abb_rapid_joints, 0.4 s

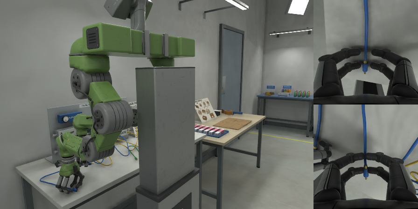R joints -33 -11 78 22 35 -110 113, 453 43 55, 0 0 -100, 72 -70 0, 0, tips 19 -9 132, 18 7 131, -18 11 130, -18 -12 130. L joints -5 -50 79 58 34 -106 144, 365 171 0, -1 0 -100, 26 -97 0, 22, tips 18 19 131, 18 -19 131, -18 -19 131, -18 19 131. Torso joints 803. Base. Camera -598 631 578, 64 -75 -16, -76 -65 -2
T_ROB_R: MoveAbsJ [-32.9,-10.7,78.4,22.3,35.2,-109.7,112.5], vmax, fine, tool0;
T_ROB_R: g_MoveTo 0.0;
T_ROB_R: Set_thumb [18.9,-8.8,131.9];
T_ROB_R: Set_index [18.4,6.8,131.4];
T_ROB_R: Set_middle [-18.4,11.1,129.7];
T_ROB_R: Set_ring [-18.4,-11.7,129.8];
T_ROB_L: MoveAbsJ [-5.2,-50.4,79.4,58.2,33.8,-106.0,143.7], vmax, fine, tool0;
T_ROB_L: g_MoveTo 21.9;
T_ROB_L: Set_thumb [18.5,18.8,130.8];
T_ROB_L: Set_index [18.4,-19.0,130.7];
T_ROB_L: Set_middle [-18.4,-18.5,130.8];
T_ROB_L: Set_ring [-18.4,18.8,130.9];
Set_torso [802.7];
Set_base [0.0,0.0,0.0];

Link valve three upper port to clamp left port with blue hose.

T_ROB_R: Set_thumb [18.7,13.7,112.3];
T_ROB_R: Set_index [18.4,-25.2,101.3];
T_ROB_R: Set_middle [-18.4,-17.2,105.6];
T_ROB_R: Set_ring [-18.4,18.2,105.6];
T_ROB_L: MoveAbsJ [-5.2,-50.4,79.4,58.2,33.7,-106.0,143.7], vmax, fine, tool0;
T_ROB_L: g_MoveTo 10.9;
T_ROB_L: Set_thumb [18.5,13.8,130.8];
T_ROB_L: Set_index [18.4,-12.3,130.8];
T_ROB_L: Set_middle [-18.4,-11.8,130.9];
T_ROB_L: Set_ring [-18.4,12.0,131.0];
